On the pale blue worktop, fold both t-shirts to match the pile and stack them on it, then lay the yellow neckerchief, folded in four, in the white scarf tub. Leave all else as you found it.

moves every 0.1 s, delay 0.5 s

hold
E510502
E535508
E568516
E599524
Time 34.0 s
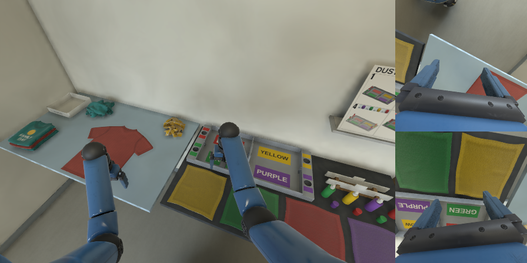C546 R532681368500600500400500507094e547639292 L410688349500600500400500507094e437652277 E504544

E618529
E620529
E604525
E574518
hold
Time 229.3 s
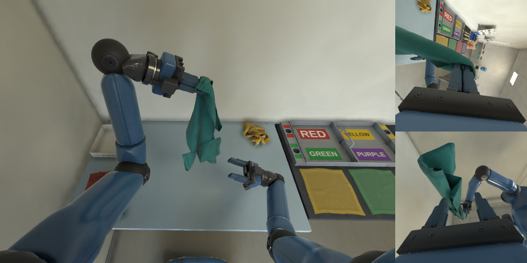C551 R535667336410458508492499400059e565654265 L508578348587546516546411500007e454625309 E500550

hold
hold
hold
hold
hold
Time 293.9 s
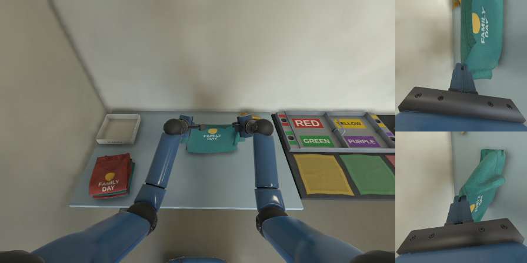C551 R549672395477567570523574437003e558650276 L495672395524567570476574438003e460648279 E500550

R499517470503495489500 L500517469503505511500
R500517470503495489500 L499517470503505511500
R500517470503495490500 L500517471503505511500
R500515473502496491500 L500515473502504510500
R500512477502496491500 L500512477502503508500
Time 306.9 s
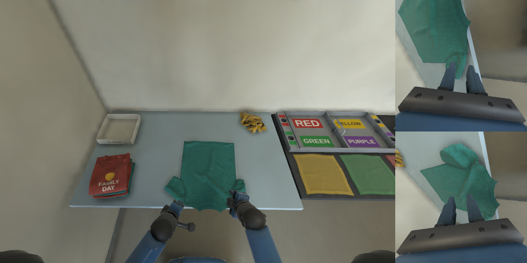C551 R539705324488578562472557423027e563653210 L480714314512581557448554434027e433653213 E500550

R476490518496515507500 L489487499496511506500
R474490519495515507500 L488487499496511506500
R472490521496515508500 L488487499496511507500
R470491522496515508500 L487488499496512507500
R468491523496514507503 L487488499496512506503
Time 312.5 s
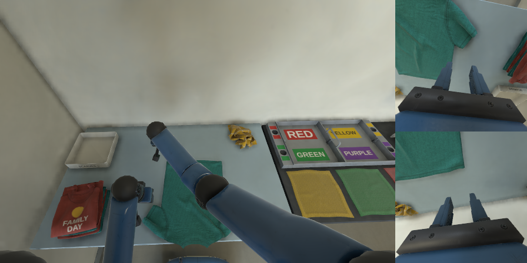C551 R464688379500593537400500499039e513626295 L450689312500598521400500499040e449658224 E500550

R500519500e500520500 L500519500e500520500
R500519500e500520500 L500519500e500520501
R500519500e500520500 L500519500e500520500
R500518500e500521500 L500518500e500520501
R500519500e500521500 L500519500e500521500
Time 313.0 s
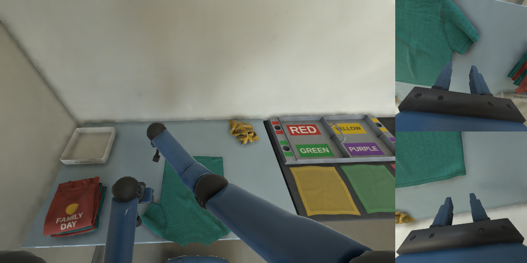C551 R464690379500593537400500499039e513625295 L450690312500598521400500499040e449657223 E500550

R500518499e500521500 L500518500e500521501
R500514500e501521499 L500514500e500520502
R500507500e501513499 L500507500e500512502
hold
hold
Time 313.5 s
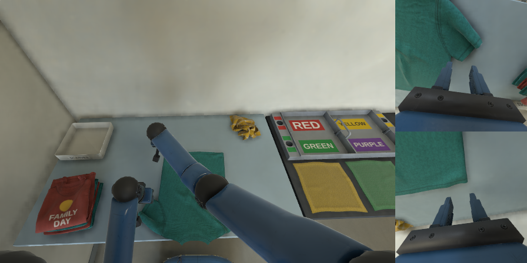C551 R463689379500593537400500499039e513626295 L450690312500598521400500499040e449658223 E500550

hold
hold
hold
R500504500 L500504500
R501508499 L501508500
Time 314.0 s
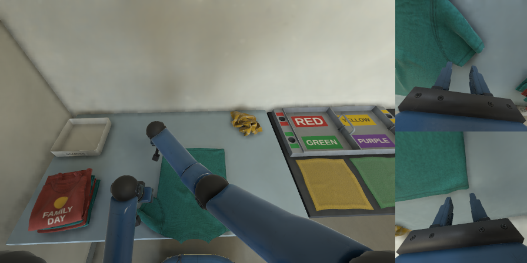C551 R463688378500593537400500499039e513625294 L450688312500598521400500499040e449657224 E500550

R501512498 L501512500
R501515497 L500514500
R501515497 L500516500
R501515498 L501516500
R500514498 L501514500
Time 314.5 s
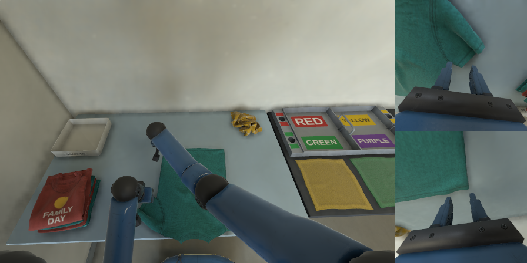C551 R464689378500593537400500499039e513625294 L450690312500598521400500499040e449657223 E500550

R500512498 L500512500
R500509498 L500509500
R501506499 L500506500
R500503500
hold
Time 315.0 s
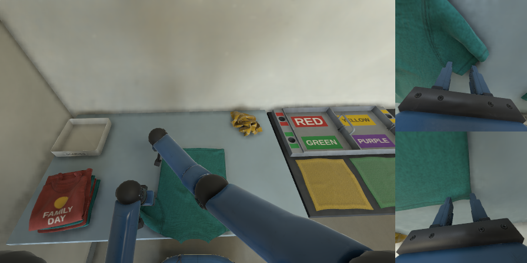C551 R464698377500593537400500499039e513624295 L450698312500598521400500499040e448656221 E500550

hold
R502501500500500500490 L502502500500499500490
R504501500500500500490 L504502500500499500490
R505501500500500500490 L505502500499500500490
R505502500 L504502500499500500490
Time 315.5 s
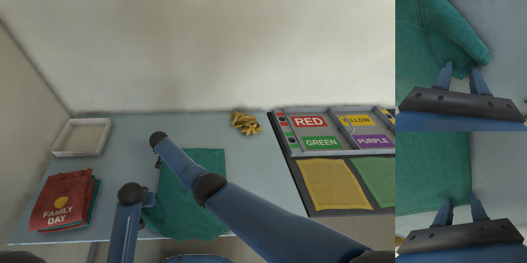C551 R464700377500593537400500499039e512624295 L450701312500598521400500499040e448656221 E500550

R504501500 L503502500500500500490
R503501500500500500490 L504502500500500500490
R503502500500500500490 L504502500500500499490
R503501500500500500490 L503502500500500499490
R504501500500500500491 L503502500500500500490
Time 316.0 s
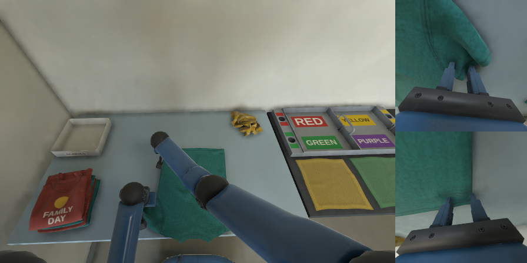C551 R466700377500593537400500499030e514626294 L452701312499598521400500498030e448656222 E500550

R503502500500500500495 L503502500500500500490
R502501501500500500495 L502502500500500500493
L501502500500500500495
L500502500500500500495
L500502500500501499495
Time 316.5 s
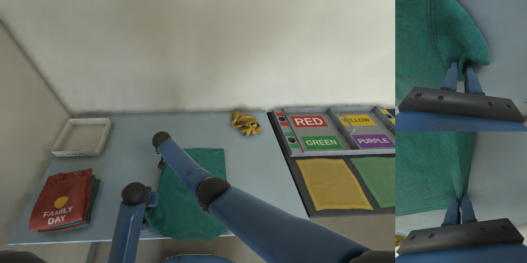C551 R467700377500593538400500499010e515627294 L453701312500598521400500498020e448656222 E500550

hold
L500502500499500500500
hold
hold
hold
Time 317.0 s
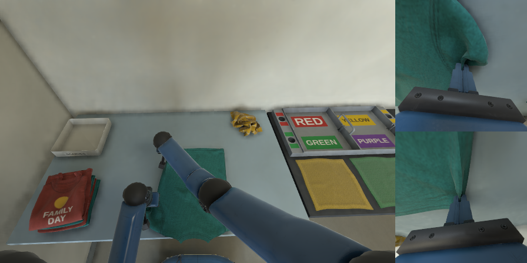C551 R468700377500593538400500499004e515628293 L454701312500598521400500499004e447656221 E500550

hold
R500499500 L501495500501500499500
R500497500 L503488500502500499500
R500494500 L506480500504500498500
R501491500 L509474500505500498500
R503491499 L513474500505500497500
R504492500 L516476500505501495500
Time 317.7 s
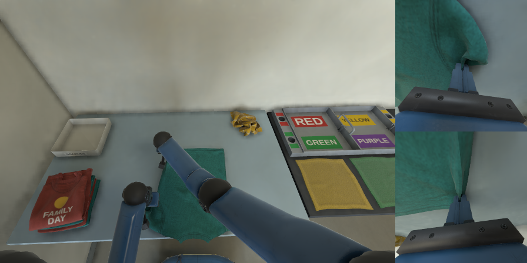C551 R468700377500593538400500499004e515628293 L454701312500598521400500499004e447656222 E500550

R506493500 L520479500505501494500
R507493501 L524482501505501493500
R508495500 L527487501505501493500
R509496500 L529491500504501493500
R509497500 L530496500503501492500
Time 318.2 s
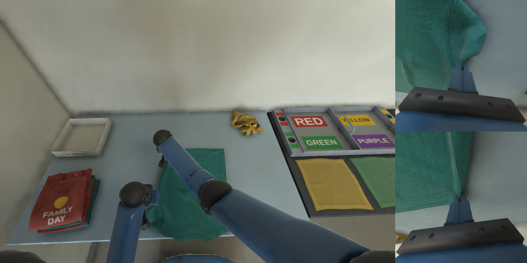C551 R469697377500593537400500499004e517630292 L459689312504596529400505499004e446656220 E500550

R509499500 L530500500502501492500
R508501500 L529505500501502493500
R508502500 L528510501500502493500
R508503500 L526514500500501494500
R507504500 L523516500500501495500
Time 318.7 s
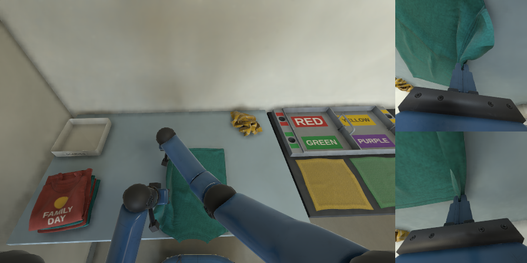C551 R473694377500593538400500499004e520633290 L473681312517592537402517502004e443655219 E500550

R505504500 L518517500500501496500
R504504500 L514516500500500497500
R503503500 L509513499500500498500
R502502500 L506509500
L503505500
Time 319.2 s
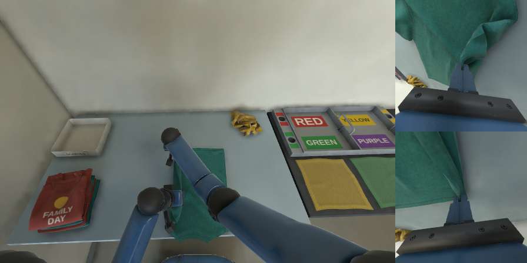C551 R478695377500593538400500499004e523636289 L488686312529588537404529504004e440656220 E500550

L501501500500500499500
hold
hold
hold
R500501500 L501502500
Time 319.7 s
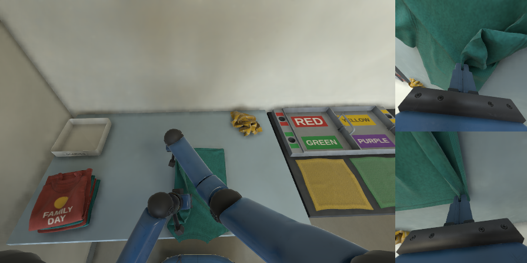C551 R479696377500593538400500499004e524636289 L494693313532587537406533505004e439656221 E500550

R500502500 L502505500
R501503500 L503506500
R501503500 L503505500
R501503500 L502505500
R501502500500500500505 L503505500500500500505
R503502500 L504502500
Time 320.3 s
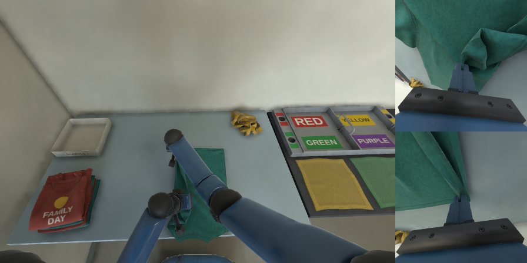C551 R479697377500593538400500499004e524636289 L495694313533587537406534505004e439656221 E500550

R504501500500500500519 L504499500500501500520
R506500500 L505498500
R508500500500500500530 L506498500500500500524
R507500500 L506498500
R506500500500500500509 L506498499500500500506
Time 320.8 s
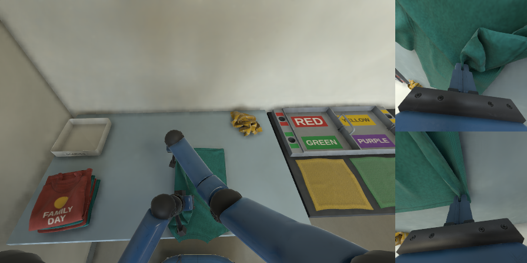C551 R480698377500593538400500499004e524636289 L496697313533587537406534505004e439656221 E500550

R504499500 L504498499
R503499500 L503498500
hold
R502501500 L501500500
R508500500 L505500498
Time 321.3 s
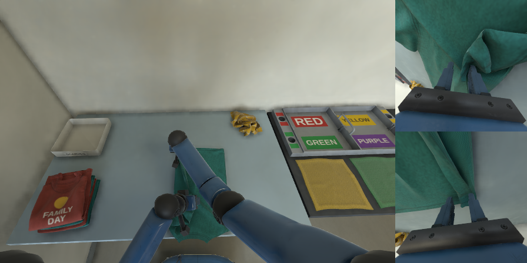C551 R483698377499593538400500499039e526638287 L499696313533587537406533505040e439656223 E500550

R515500500 L510500495
R524500500 L515500493500500499500
R530498500 L520500492500500498500
R530492498 L521500493
R526485496 L519499494500501499500
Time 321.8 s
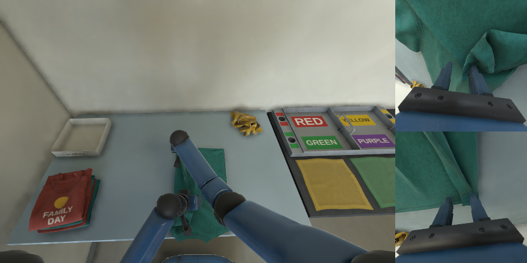C551 R485698377499593538400500499040e528639287 L501696313533587537406533505041e439656224 E500550

R523479494 L515499495
R521477492 L512500497500500499500
R522479491 L508499498
R524482490499500499500 L505498499
R526485489 L503496500
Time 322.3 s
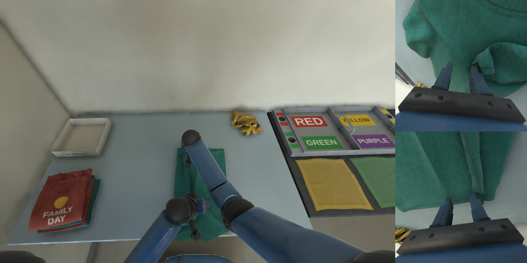C551 R497697377499593538400500499040e534643283 L509696309534586537406535505041e438657227 E500550

R527487488499500500500 L503493500
R527488487 L502489501
R526489485499500500500 L501487501
R526491484498500499500 L501485502
R526492484 L501484503
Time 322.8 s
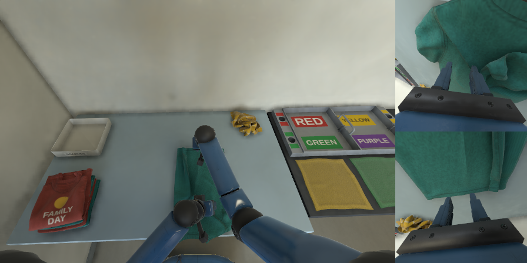C551 R512685372500593537400500499040e542649277 L515695308536586537407536506041e439657230 E500550

R524494484 L501484503
R520496486499500500500 L500486502
R515498489 L500489502
R510499493 L500492502
R505499496
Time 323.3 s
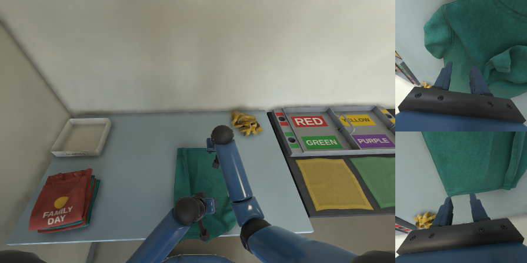C551 R527679364500594535400500498040e548652270 L516688309536586537407536506041e441657232 E500550

hold
R500500500
L500499500
L499499500500500500496
R502500498 L493500498
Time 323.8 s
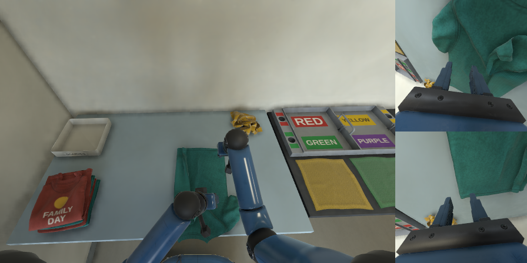C551 R535677358500594534400500498040e551654266 L516682310536586537407536506041e443658233 E500550

R504500496499500501500 L485501496498500502489
R507500493499500502500 L478501493496500504500
R510499490499500502500 L473502492495500505492
R512499487499500502500 L471504491495500505500
R513500485499500502503 L470505492494500506490
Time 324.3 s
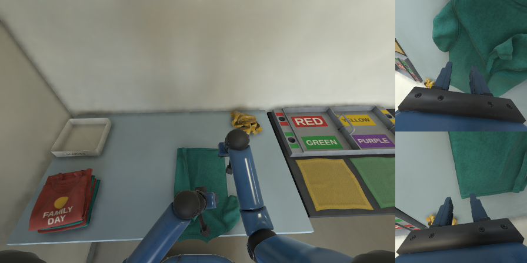C551 R535677357500594534400500499040e551654266 L516682310536586537407536506040e443658233 E500550

R516500482499499502500 L470507492493500507500
R517500480499499503500 L472509493493500507497
R518500479498500503500 L475514495493500507500
R518500479498500502500 L479519497492500507500
R517500479499500502500 L484523498492500506500
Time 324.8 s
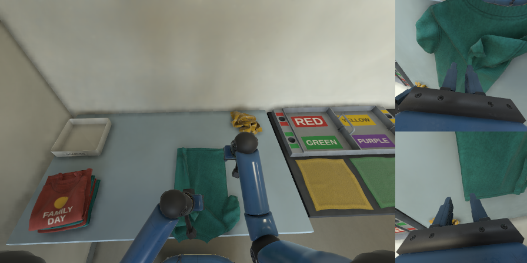C551 R541677351496595532400496498040e554655261 L500684305528592528404528503012e440657227 E500550

R516500479498500503500 L490523498493500505500
R515500479498499503500 L504518499496500503500
R514500480498499504500 L518512500499500501503
R512500483498499504500 L526506500500500500503
R509500486498500502500 L529501500500500500497
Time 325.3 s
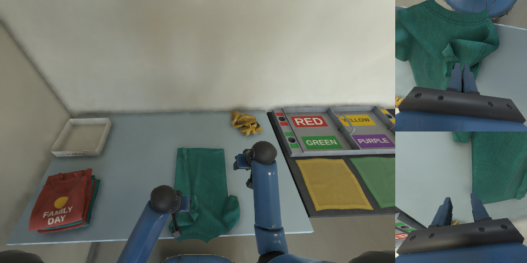C551 R551677340491595530400491498043e557657251 L487693303516598514401517500007e442657226 E500550

R506500487498500502500 L530500499
R504500488 L530500499500500500497
R503500488499500502500 L530500499500500500497
R502500488499500502500 L530500499
R503500487499499502500 L530500499
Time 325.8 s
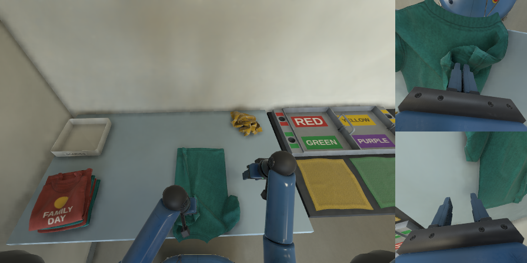C551 R558677331484595527401485497043e557658245 L495699303514598511401514499007e443657231 E500550

R502500486499499502500 L528498500500500499509
R501501487499500501500 L520489505503500497500
R499502488 L512481511506500495504
R498502491 L506478512506500495500
R499502494 L502479511505500497500
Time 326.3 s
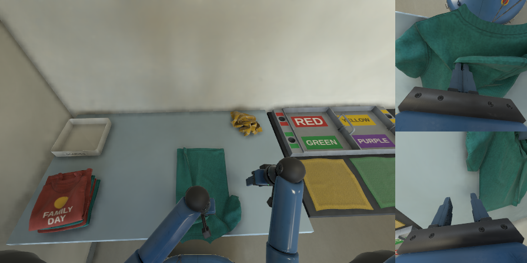C551 R560677323480595525402481496043e557658239 L513699302513599511401513499005e450658241 E500550

L500484509503500498500
R500501499 L500489506502500499500
L500495503
R499500499
hold
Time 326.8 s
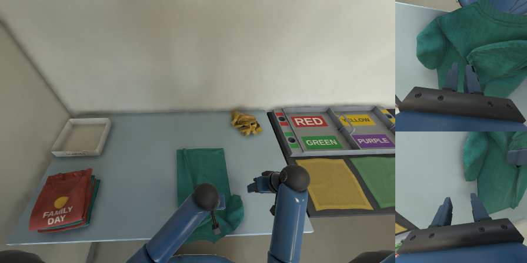C551 R560678317480595524402480496043e555658234 L520690307519596519402519501018e453658244 E500550

hold
hold
hold
R500500500500499500500 L503498508501499501504
R500500499 L505496518502498503509
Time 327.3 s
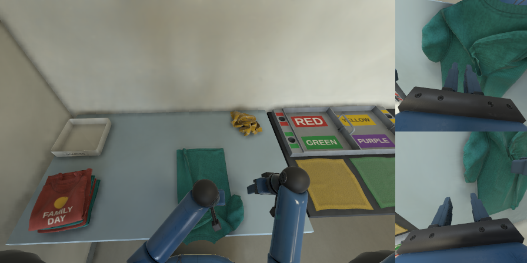C551 R559678317480595524402480496043e555658233 L520687309520596521402520501018e454658244 E500550

R499500498500498499500 L507496527503497505500
R497501497500498499500 L509496534503497506513
R496502497500498499500 L509496537504497506500
R496503497500498499500 L508497537504496506505
R495503496500497499500 L507498536504496506500
R493503496500497499500 L507498537505497507504
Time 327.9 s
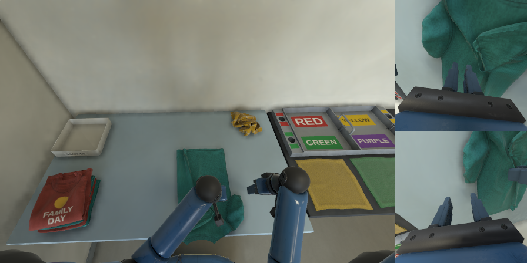C551 R559678316480595523402480495043e555658233 L522686316515596524401516499025e459657249 E500550

R493503496500498499500 L506499537504497506500
R493504496500499498500 L505499537503497504500
R492505496500499497500 L505500537503498503500
R490505495499500496500 L506502536502500501500
R489506495499501496500 L506503536
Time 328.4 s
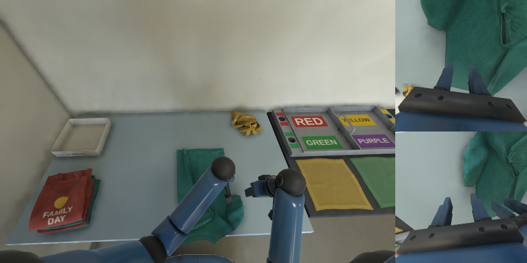C551 R557680314480595523402482490043e555658230 L526685334503595530400505493040e469653260 E500550

R488507495500500496500 L505504536501500500500
R487509495499500496500 L505506536502500500500
R487511495499501496500 L504509535
R488517495500501496500 L503513532502500499500
R490523495500500495500 L501518529
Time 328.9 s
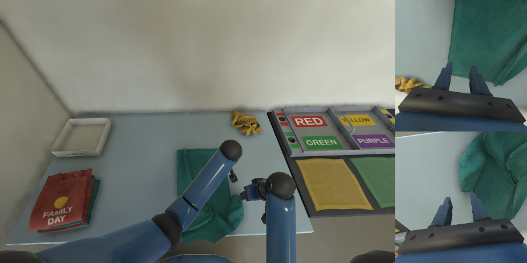C551 R551683312486597522401488490043e556657226 L529686357496594534400500490040e480644277 E500550

R494526496500500496500 L500521519
R497525498500500498500 L500522511
R499521499500500499500 L500519505
R499514499500500499500 L500512502
R499507500 L501506500
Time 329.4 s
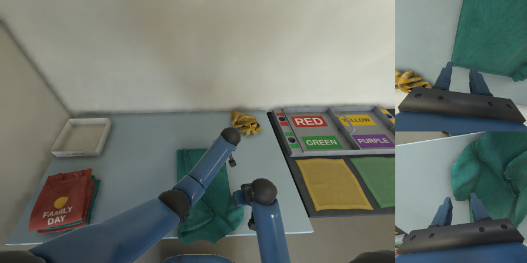C551 R545691309495598521401497490043e559656221 L531692376496593537400500490040e486633290 E500550

R500502500 L500502500
hold
hold
hold
R498501500500500500490 L498502499500500500492
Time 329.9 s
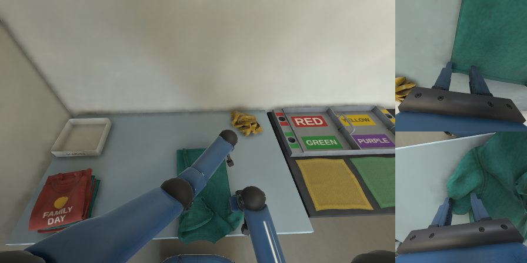C551 R544701309498598521400500490042e561656219 L531700379496593537400500490040e488629294 E500550

R496501500500500500490 L497502499500500500490
R496501500500500500490 L496502499500500500490
R497501500 L496502499
R497501500500500499490 L496502499
R497501500500500499490 L497502499499500500490
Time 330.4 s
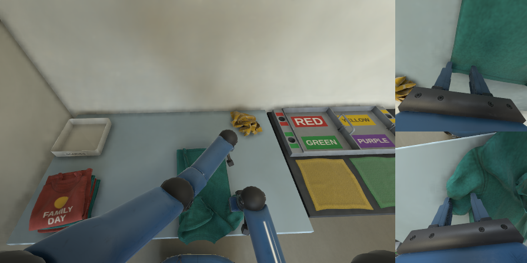C551 R544701309498598521400500490042e561656219 L531700379497593537400500490040e488629294 E500550

R497501500500500500490 L497502499499500500490
R497501500500500500490 L497502499500500500490
R497501500 L496502499500500500490
R498501500500500500490 L497502499499500500494
R499501500500500500490 L498502499499500500495
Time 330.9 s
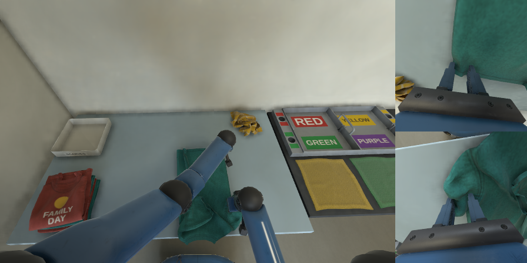C551 R542701309499598521400501491032e562656220 L529700379496593537400500490021e486630293 E500550

R500501500499500500493
R500501500499500500494
hold
L499502500500500501490
hold
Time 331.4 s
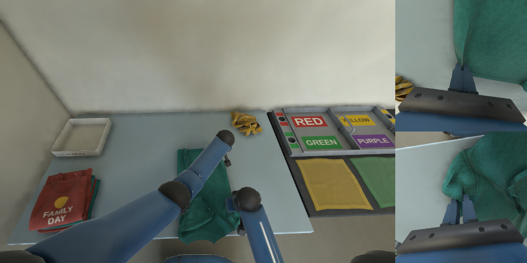C551 R541701309498598521400500491013e562656220 L528700379497593537400500490004e485631293 E500550

L499502499500500500500
hold
hold
hold
R499496500501500501500 L499500500
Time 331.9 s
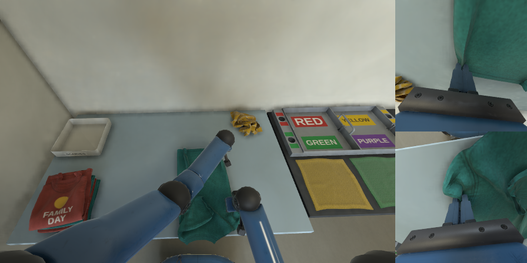C551 R541701308498598520400500491007e562656220 L528700379496593537400500490003e486631293 E500550

R498491500502500503500 L499497500
R497486501502499504500 L499494500
R495482500502499505500 L498491499
R491481499503500507500 L497490499
R488483498504499508500 L495491499
R485487498504499508500 L493494499
